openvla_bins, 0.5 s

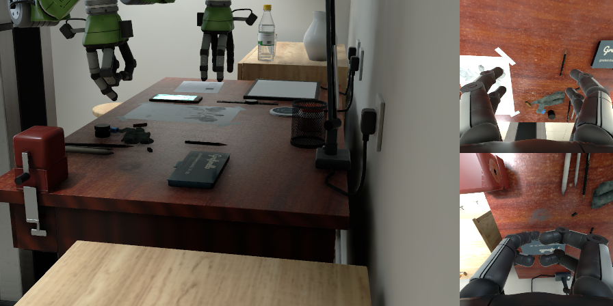R -224 -116 1133, 8 96 27, 23 -28 93, 0, tips 0 0 147, 18 11 108, -18 12 108, -18 -12 108. L -29 -195 1395, -2 96 29, -18 29 -94, 109, tips 18 63 147, 18 -63 147, -18 -63 147, -18 63 147. Camera 376, 1 -96 -29

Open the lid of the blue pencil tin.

189 126 127 127 172 88 0 128 128 128 128 128 128 128 128 128 128 128 128 110 129 96 127 134 129 156 128 119 127 128 143 125 128 143 125 128 113 125
